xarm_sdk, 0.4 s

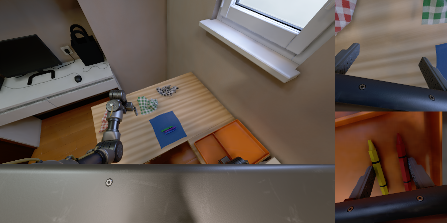R 192 -365 19, 6 -13 -99, -89 -46 0, 61. L 542 291 114, 0 0 -100, 0 -100 0, 110. Base. Head 0 58. Camera 119 0 829, 53 0 -85, 0 -100 0
right.set_servo_cartesian([192.5, -364.9, 18.7, 179.9, -8.1, -62.7])
right.set_gripper_position(471)
left.set_servo_cartesian([542.1, 291.1, 113.9, 180.0, 0.0, 0.0])
left.set_gripper_position(850)
base.move(0.0, 0.0, 0.0)
head.move(0.0, 58.1)

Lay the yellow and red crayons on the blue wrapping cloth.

right.set_servo_cartesian([192.5, -364.8, 18.6, 180.0, -8.1, -62.6])
right.set_gripper_position(424)
left.set_servo_cartesian([542.3, 291.2, 113.8, 180.0, 0.0, 0.0])
